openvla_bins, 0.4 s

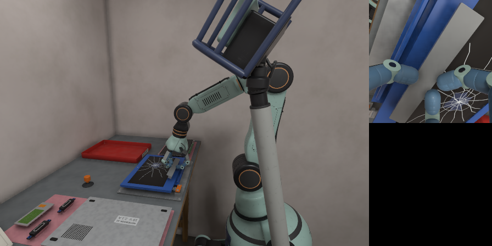R -54 190 863, -21 93 30, -96 -25 12, 20, tips 0 -23 133, 12 10 130, -12 10 130. Base. Camera 435, 2 -97 -26

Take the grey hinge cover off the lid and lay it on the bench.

119 125 129 128 128 128 9 128 128 128 128 128 128 128 128 128 128 128 128
